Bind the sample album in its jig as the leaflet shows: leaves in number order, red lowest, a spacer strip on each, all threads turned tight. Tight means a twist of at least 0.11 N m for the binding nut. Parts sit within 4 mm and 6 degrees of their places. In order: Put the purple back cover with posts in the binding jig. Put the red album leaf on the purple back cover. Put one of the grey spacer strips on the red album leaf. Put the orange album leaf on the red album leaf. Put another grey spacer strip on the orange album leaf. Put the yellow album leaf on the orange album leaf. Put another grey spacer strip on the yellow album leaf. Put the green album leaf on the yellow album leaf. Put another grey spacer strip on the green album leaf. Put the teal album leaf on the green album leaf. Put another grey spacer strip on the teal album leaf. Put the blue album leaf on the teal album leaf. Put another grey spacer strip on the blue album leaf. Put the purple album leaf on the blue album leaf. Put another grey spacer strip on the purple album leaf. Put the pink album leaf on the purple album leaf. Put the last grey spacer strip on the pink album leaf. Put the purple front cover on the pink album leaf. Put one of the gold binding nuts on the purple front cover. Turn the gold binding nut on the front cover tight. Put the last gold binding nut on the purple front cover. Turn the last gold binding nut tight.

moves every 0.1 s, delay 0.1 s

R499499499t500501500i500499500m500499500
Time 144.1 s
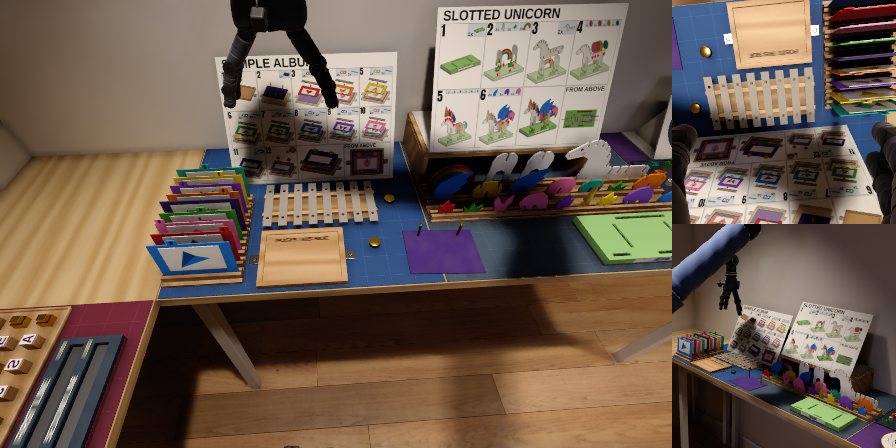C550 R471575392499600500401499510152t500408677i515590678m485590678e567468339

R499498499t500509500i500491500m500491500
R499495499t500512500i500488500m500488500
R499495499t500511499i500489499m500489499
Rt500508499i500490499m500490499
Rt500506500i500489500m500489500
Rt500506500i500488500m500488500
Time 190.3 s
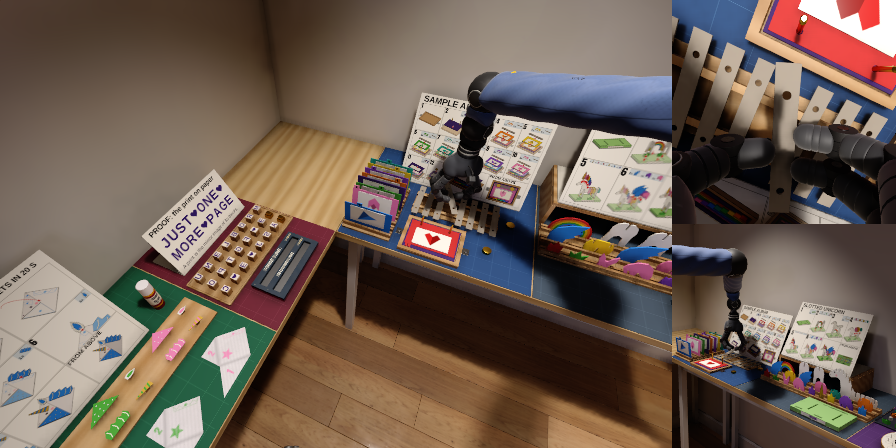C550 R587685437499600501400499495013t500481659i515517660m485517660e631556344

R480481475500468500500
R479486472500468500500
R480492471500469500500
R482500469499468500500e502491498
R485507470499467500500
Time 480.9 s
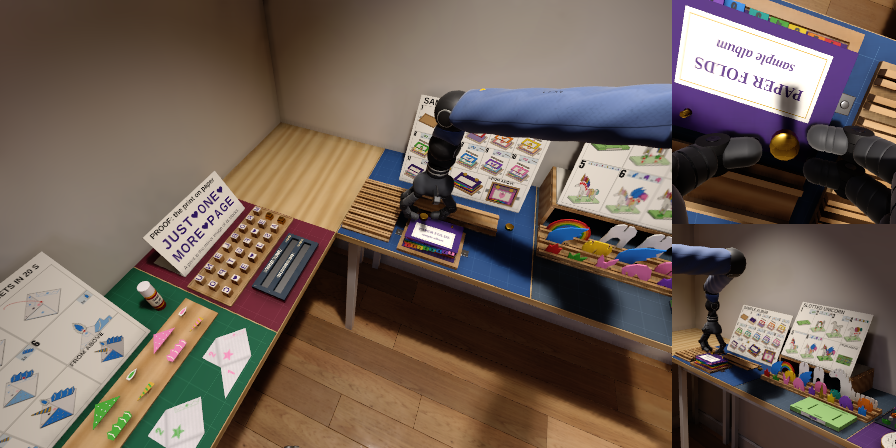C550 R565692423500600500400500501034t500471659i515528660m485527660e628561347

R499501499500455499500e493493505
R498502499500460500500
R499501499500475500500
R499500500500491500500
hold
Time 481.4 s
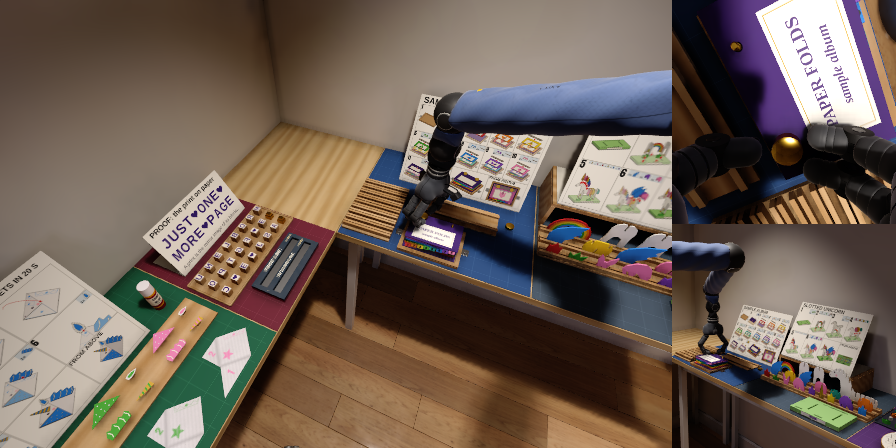C550 R565693424500600500421500438034t500471659i515528660m485527660e626557348

hold
R499498498
Rt500505500i500496500m500496500
Rt500506500i500495500m500495500
R499498499m500495500
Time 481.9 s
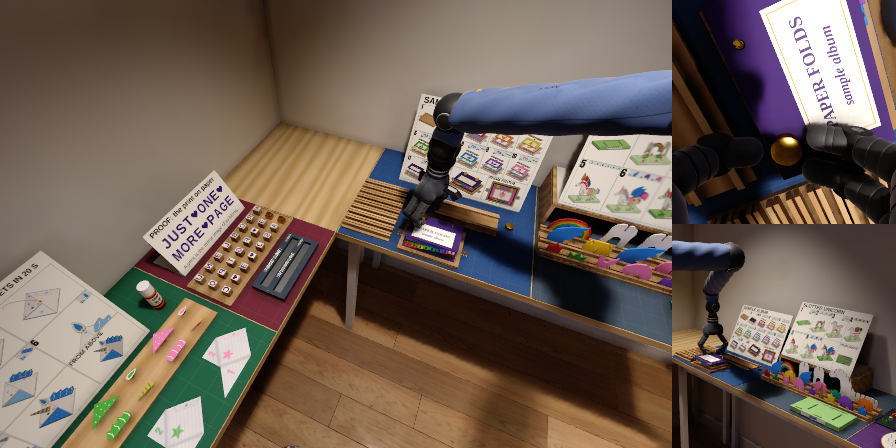C550 R565693423500600500421500438028t500474659i515525660m485525660e626557348

Rt500503500i500495500m500495500
Rt500502500i500495500m500495500
Rt500502500i500495500m500495500
Rt500503500i500495500m500495500
Rt500504500i500495500m500495500
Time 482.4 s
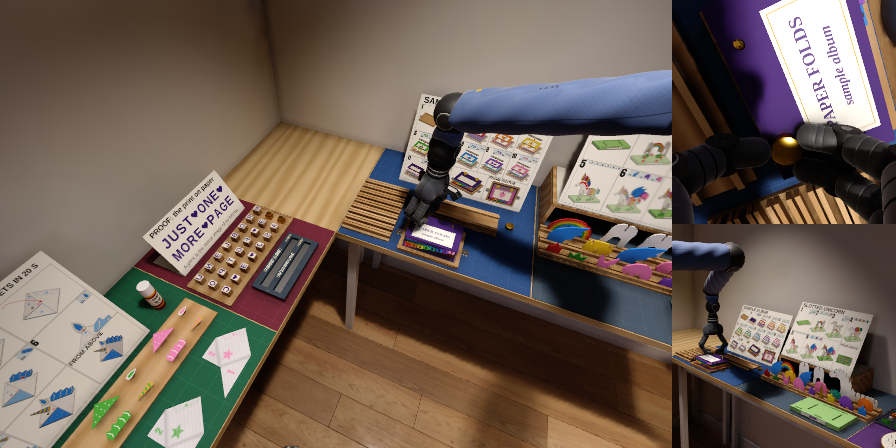C550 R565692423500600500421500438016t500479659i515518660m485517661e626557348

Rt500502498i500498499m500498498
Rt500507495i500494496m500494496
Rt500513492i500490494m500489494
Rt500514492i500488494m500488494
Rt500514493i500487494m500487494
Ri500487494
R499498498500503500500
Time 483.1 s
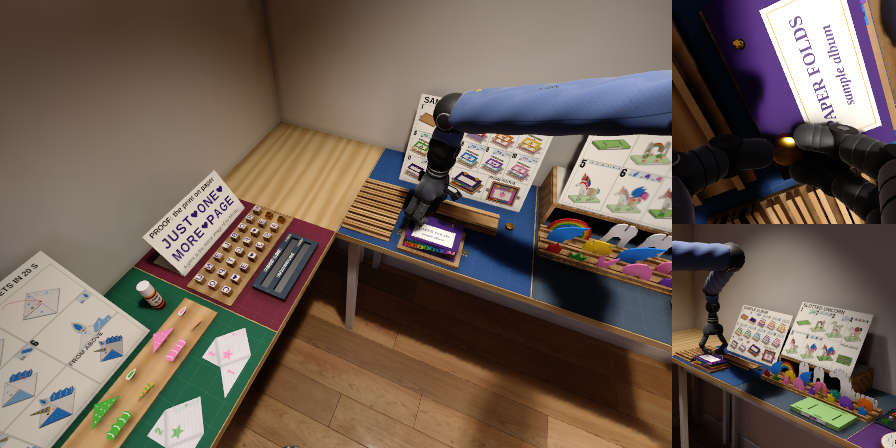C550 R565693423500600500421500438013t500481657i515517660m485516660e626557348

R500498498500520500500t500514493
R500498499500539500500
R500498499500548500500e503517498
R500498499501549500500
R500498498501548500500
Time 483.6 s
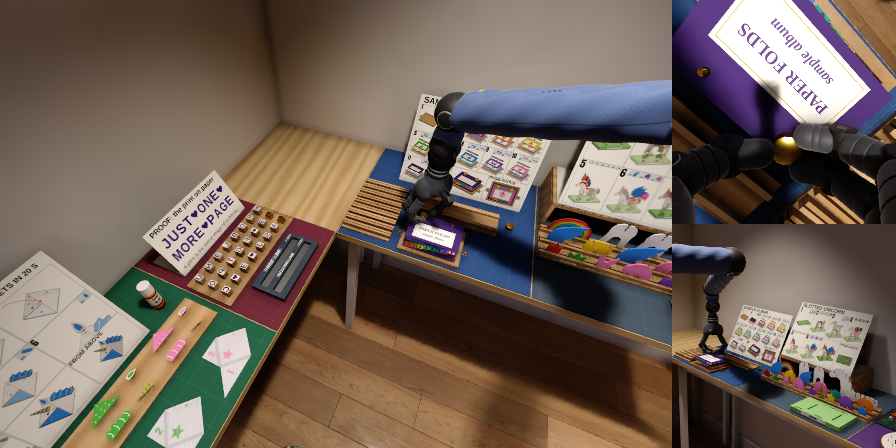C550 R565692423500600500400500493012t500481657i515517660m485515660e628562346

R499498498500549500500e503516496
R499498499500549500500
R499498499500548500500
R499498499500548500500e501514498
R499498499500549500500i500486492m500487493
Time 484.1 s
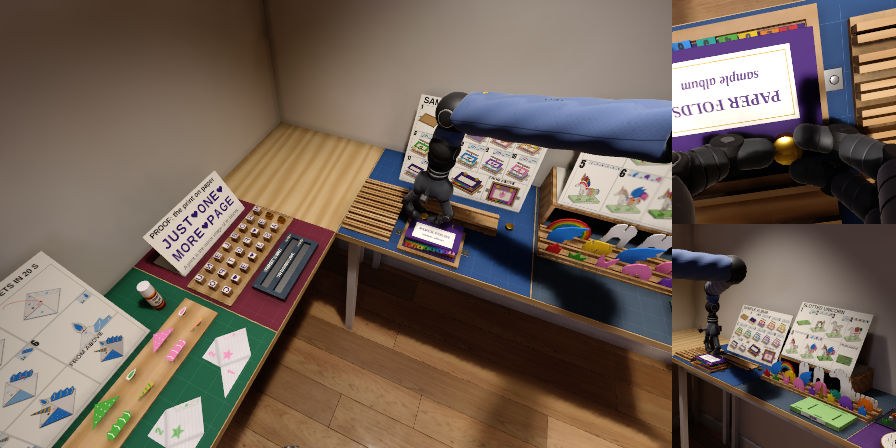C550 R565693422501600500434501576012t500481657i515517660m485516660e630571345

R498498499501549500500
R499498499501549500500
R499498499501539500500t500507497i500493496m500492496e500510498
R500498499500520500500t500500501i500500499m500499500
Rt500498501i500502500m500500499
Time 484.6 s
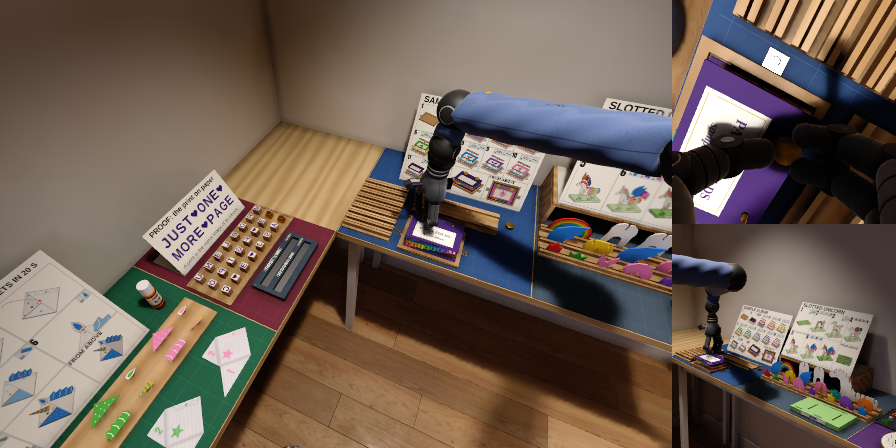C550 R565692422501600499510501600012t500481657i515516661m485517661e630576343

Rt500497500i500503499m500502499
R500499499501500500500t500496500i500504499m500503499
Rt500493501i500507500m500508500
Rt500491501i500510500m500509500
Rt500495501i500507500
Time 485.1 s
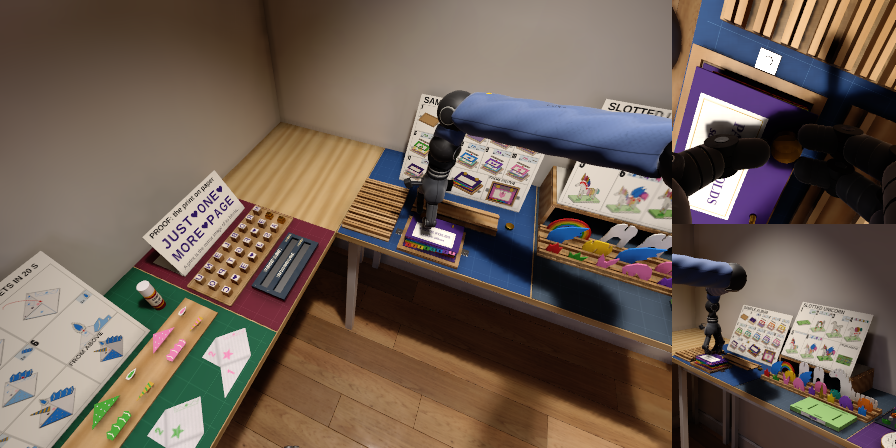C550 R565693422500600500512500599026t500475658i515523660m485522660e631576343

Ri500503500
hold
hold
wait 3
R499493499e499494502
R499487499500499500500t500498500i500501500m500502500e500487502
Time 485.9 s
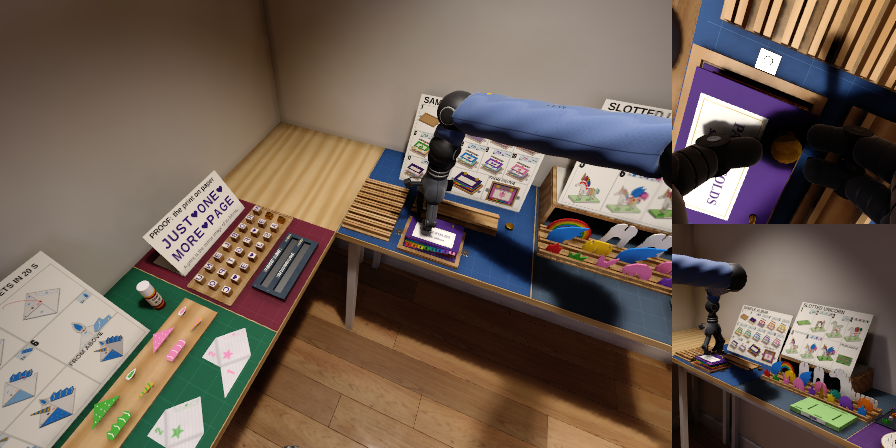C550 R565692422500600500512500599034t500471658i515528660m485527660e631575343

R503481499500493500500e501477503
R510479499499484500500t500499500e503471501
R517482500499474500500e505476499
R524488500499465500500e509482494
R528494499499460500500e510487493
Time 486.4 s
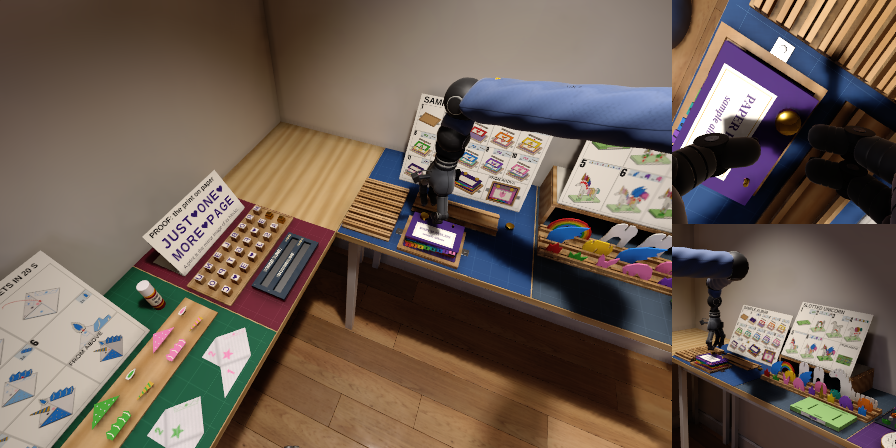C550 R571683422501600499481501598037t500470658i515529660m485529660e635561342

R530496500499459500500e509488494
R532499501500458500500e510488493
R532501500500458500500
R534501501500459499500
R534503501500459499500
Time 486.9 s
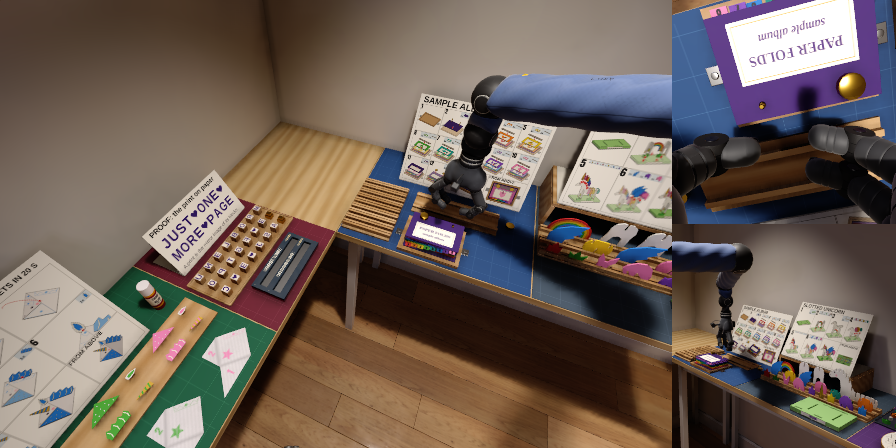C550 R589683423501600499416501555037t500470658i515529660m485529660e641555337

R533505500500459500500
R531504500500461500500
R531504500500463499500
R531505501500461499500
R533506501500459500500
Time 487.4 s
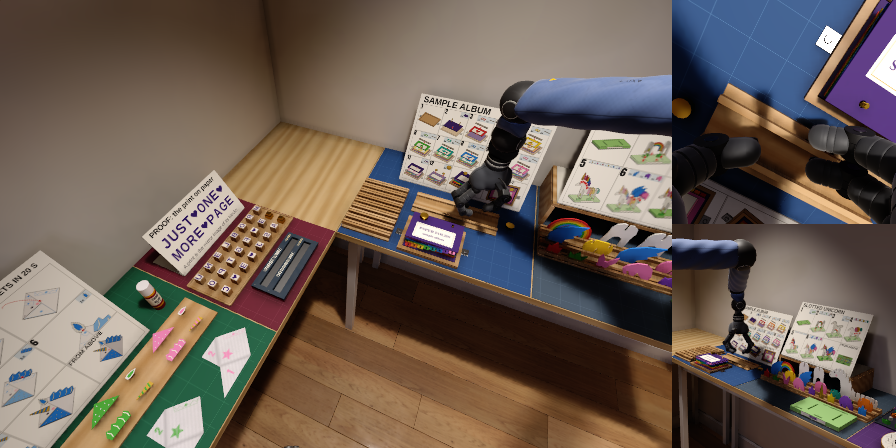C550 R607687423502600500402502482037t500470658i515529660m485529660e645551333

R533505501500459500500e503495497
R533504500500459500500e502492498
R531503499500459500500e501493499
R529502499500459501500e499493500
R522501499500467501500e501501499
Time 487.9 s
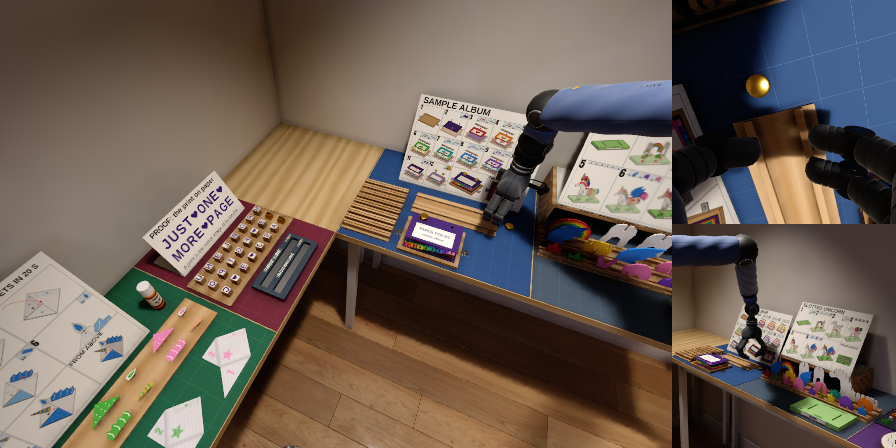C550 R625691423500600500444501417037t500470658i515529660m485529660e647547331

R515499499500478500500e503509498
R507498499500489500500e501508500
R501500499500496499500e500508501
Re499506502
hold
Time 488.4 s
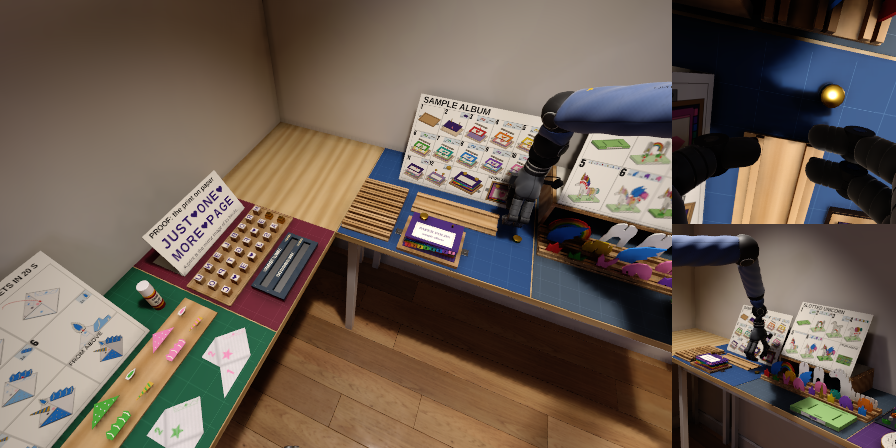C550 R631691423500600500471500404037t500470658i515529660m485529660e648548330

R499498499
R502503491e505509496
R506508482e515516487
R509511477e517518484
R508511477e513511487
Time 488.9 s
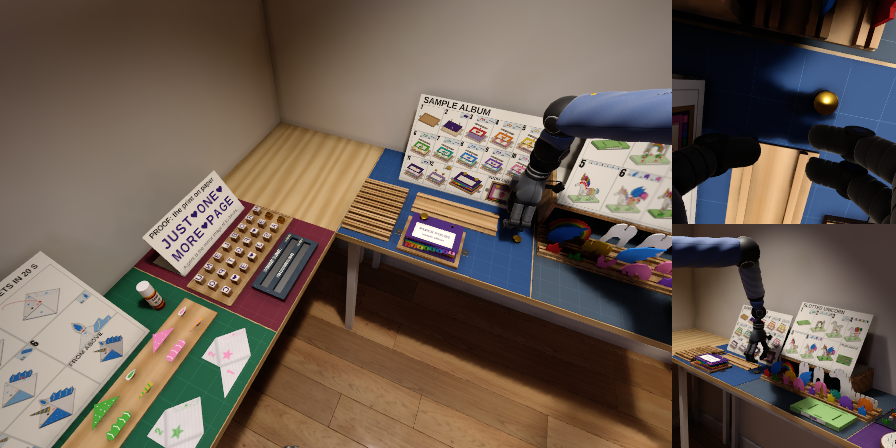C550 R634694418500600500470500405037t500470658i515529660m485529660e654552324

R507512477
R507512478
R505514485
R502516494
R499514499
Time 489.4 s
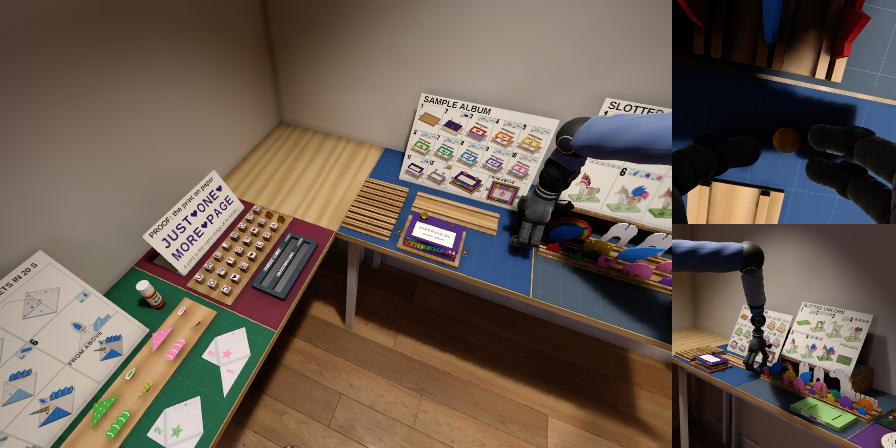C550 R637702409500600500470500405037t500470658i515529660m485529660e658556320

R499509499
R499502499
Rt500507501i500494501m500494501
Rt500512501i500489501m500489501
R499502499t500511500i500488500m500489500
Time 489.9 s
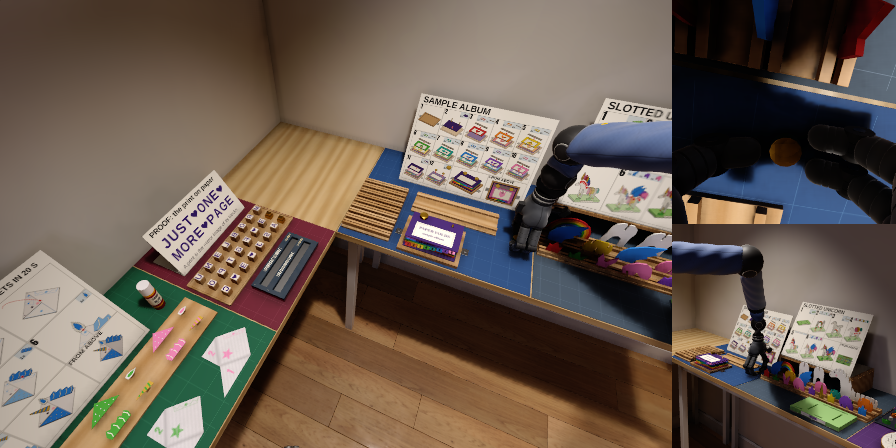C550 R637705409500600500470500405031t500473659i515526660m485527660e658557321

Rt500498500i500500499m500501500
Rt500498499i500501499m500501499
Rt500499499i500500499m500501500
Rt500501500m500499500
Ri500498501m500499501
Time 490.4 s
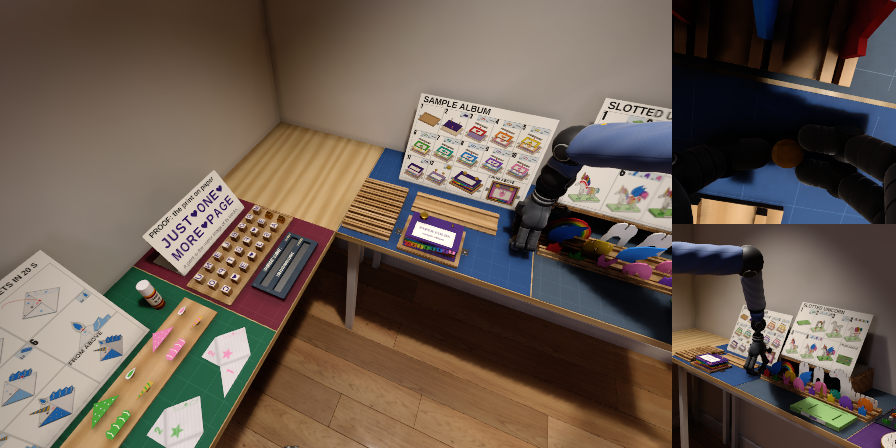C550 R637705409500600500470500405019t500478657i515520658m485520658e658557320

hold
Rm500499501
Rt500502500i500498500m500499500
R499500499
R499498499
R499494499m500498500
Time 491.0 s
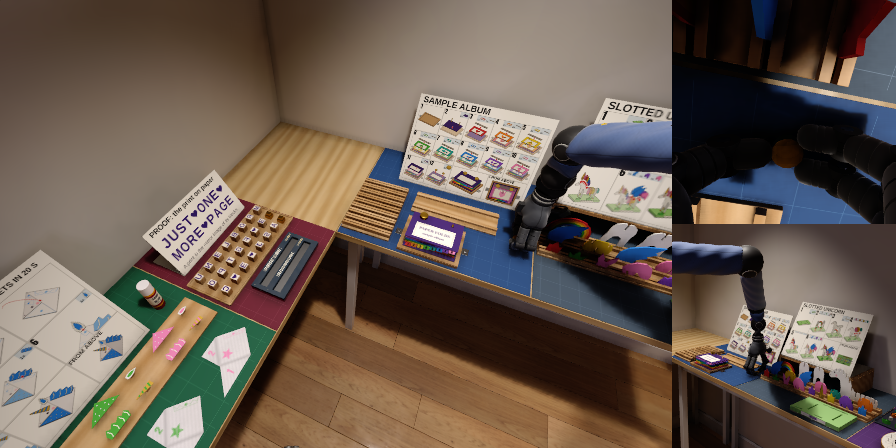C550 R637705409500600500470500405018t500479657i515520659m485520658e658557320

R498488499500499500500t500502500i500497500
R494481499500494500500t500501500i500498500m500499500
R486477499501485500500m500500501e503497497
R476478498501474500500e501497500
R468482497500464500500e492489508
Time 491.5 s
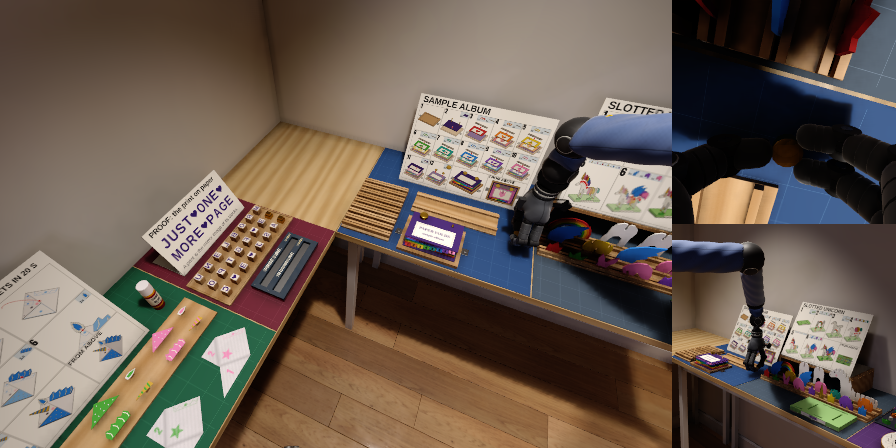C550 R633698409500600501486501401018t500479658i515519660m485519659e659554318

R463484497500457500500m500499500e490489511
R464484495499455499500m500498499e494497507
R465481495500455500500t500502499i500498499e492490508
R465484493500454500500i500497499e489485511
R466484493500454500500e490491510
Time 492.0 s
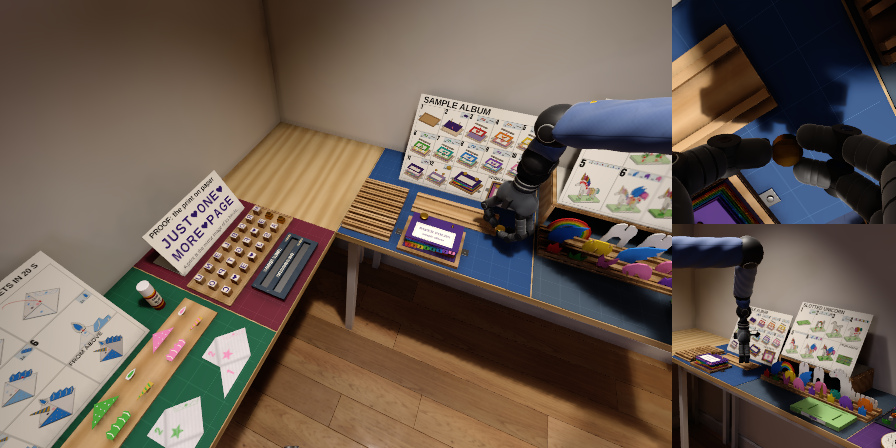C550 R614689407500600501564501423017t500479658i515519660m485519659e655545322

R468486495499455500500t500503499m500498499e492499509
R469492496499457499500i500497499
R469494499499458500500
R469498501499458500500
R470501504499459500500
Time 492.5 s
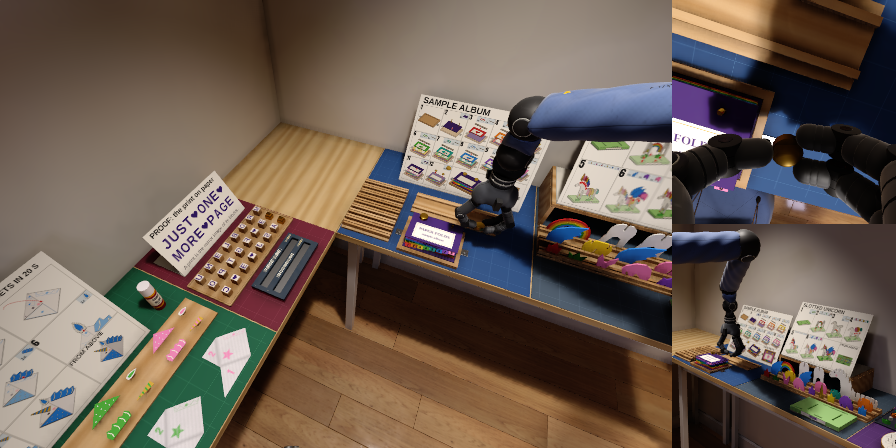C550 R597685406500600500600500497016t500480658i515519660m485519659e648542330

R474504505499464500500e477495520
R480504505500474501500e482497515
R488502503500485501500
R495499501500494500500
Rt500502500
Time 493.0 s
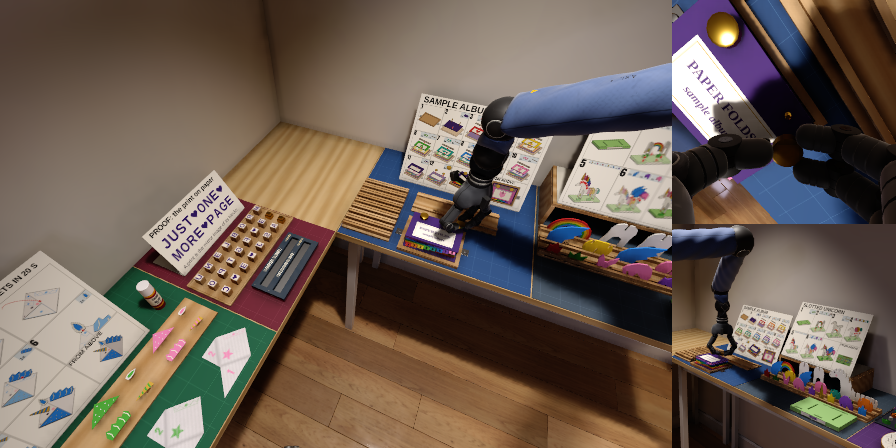C550 R586687408500600500589500546016t500480658i515519660m485519659e641539336

R499499499500500500500m500499500
R499499499
hold
R499499501500499500500t500503498m500497499
R497501505500495500500i500496498
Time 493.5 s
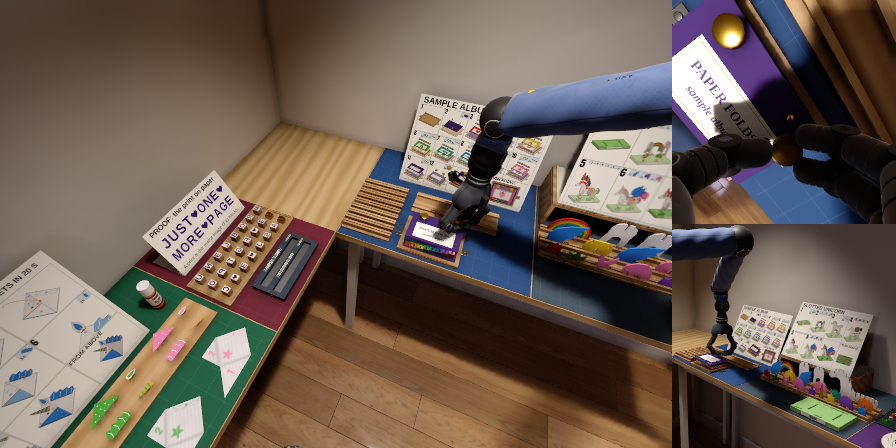C550 R586687409500600499589500546017t500480658i515519660m485519660e640539337

R496504508500491500500t500504498
R495504509500490500500
R496504507501492500500
R497504503
R499504500
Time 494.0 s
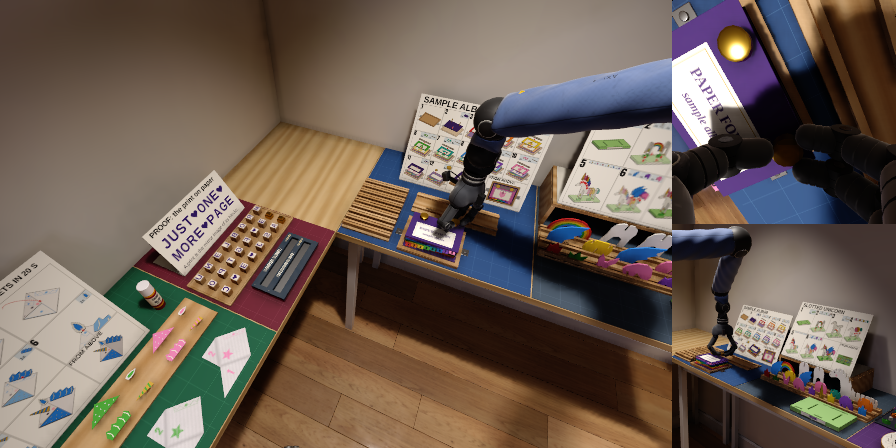C550 R585690413500600500581500559016t500480658i515518659m485518659e636541340

R499502499
R499502499
R499502500
R500501500500508500500
R500500500500528500500t500505498i500496498m500497499
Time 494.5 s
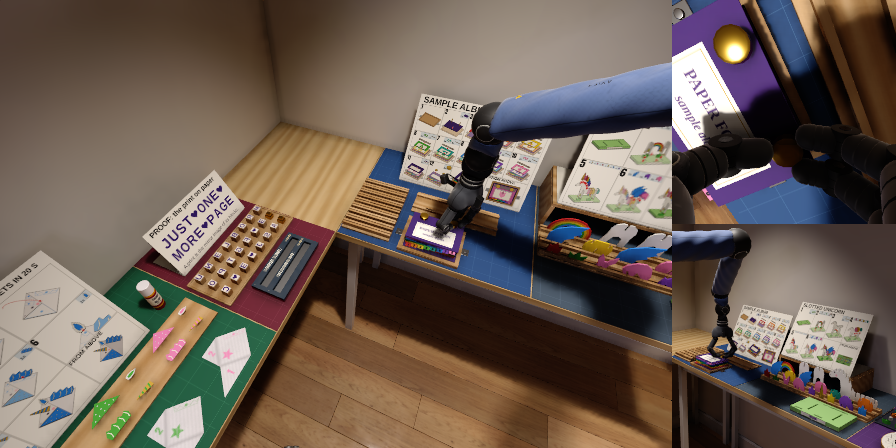C550 R585692413500600500582500557015t500480658i515518659m485518659e636542340

R499500500500544500500i500495499
R499500500500550500500
R500500500500550500500
R500500500500549500500
R500500500500549500500
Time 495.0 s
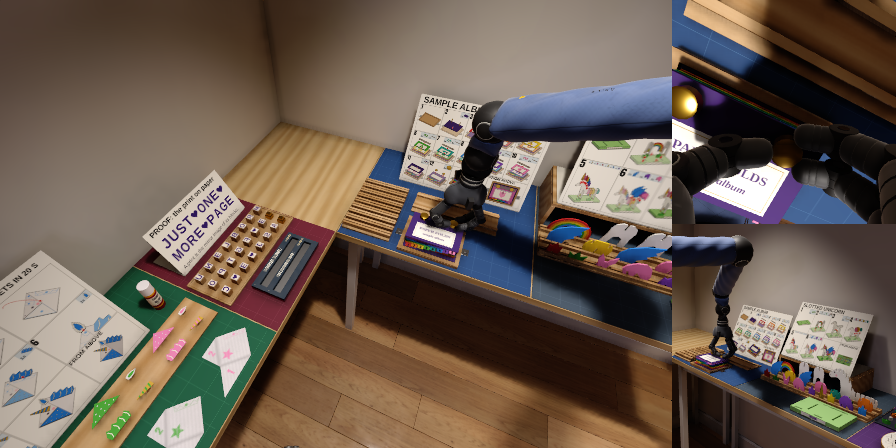C550 R585692414499600500598501478015t500480658i515517659m485517659e641552337

R500500500500550500500
R500500500500550500500
R500500500500549499500
R500500499500549499500e501510498
R500500499500549500500
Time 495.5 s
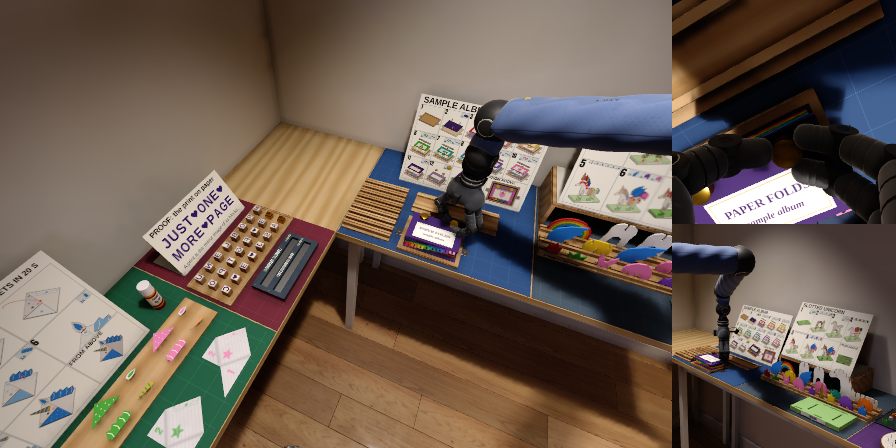C550 R585692414500600500540500408015t500480658i515517659m485518659e643560335

R500500499500549500500
R501500499500549500500
R501500499501549500500e503514496
R500500499500550500500
R500500499500550500500
